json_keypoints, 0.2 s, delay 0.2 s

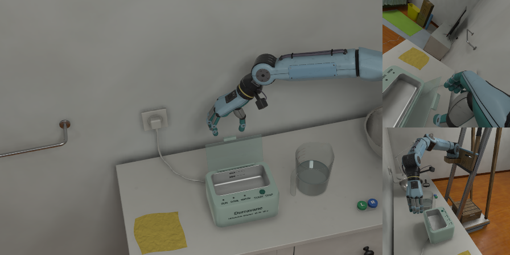R 715 632 242, 0 0 -100, 10 99 0, 64, tips 15 8 125, 21 86 125, 4 86 125, -12 87 122, -27 86 110. Camera -582 925 1554, 71 -10 -70, -20 -98 -7
{"arm": {"points": [714.7, 631.9, 362.4, 710.6, 590.0, 242.4, 719.2, 673.3, 242.3], "thumb": [14.9, 7.5, 124.6], "index": [21.0, 86.3, 125.4], "middle": [4.1, 86.3, 125.4], "ring": [-12.4, 87.2, 121.7], "little": [-27.2, 86.2, 110.1]}}

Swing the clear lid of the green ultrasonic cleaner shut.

{"arm": {"points": [711.9, 630.6, 354.0, 708.0, 591.1, 234.1, 716.2, 669.8, 234.0], "thumb": [14.9, 10.5, 124.6], "index": [21.0, 82.3, 125.4], "middle": [4.1, 82.3, 125.3], "ring": [-12.4, 84.2, 121.7], "little": [-27.2, 87.2, 109.1]}}
